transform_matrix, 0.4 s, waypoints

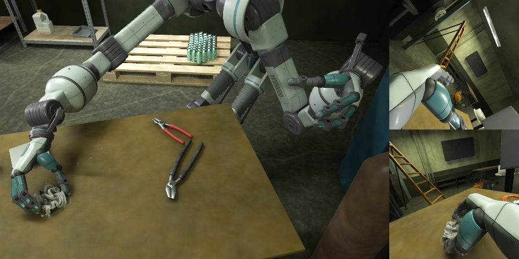R 979 291 25, -7 71 -70, 96 23 15, 62, tips 23 16 154, 30 98 155, 5 99 155. L 402 639 282, 88 -47 -1, -47 -88 3, 119, tips 21 13 152, 30 -130 154, 6 -130 154. Camera 951 915 675, -46 -60 -66, -78 62 -2
right matrix: -0.266 0.962 -0.066 0.979 0.661 0.232 0.713 0.291 0.701 0.146 -0.698 0.025; gripper: 0.062; thumb: 0.023 0.016 0.154; index: 0.030 0.098 0.155; middle: 0.005 0.099 0.155
left matrix: 0.021 -0.466 0.884 0.402 0.022 -0.884 -0.467 0.639 1.000 0.029 -0.008 0.282; gripper: 0.119; thumb: 0.021 0.013 0.152; index: 0.030 -0.130 0.154; middle: 0.006 -0.130 0.154

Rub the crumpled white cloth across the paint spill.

right matrix: -0.264 0.963 -0.057 0.992 0.665 0.225 0.712 0.286 0.699 0.150 -0.700 0.024; gripper: 0.047; thumb: 0.021 0.021 0.153; index: 0.030 0.097 0.155; middle: 0.005 0.097 0.155
left matrix: 0.021 -0.467 0.884 0.402 0.022 -0.884 -0.467 0.639 1.000 0.029 -0.008 0.282
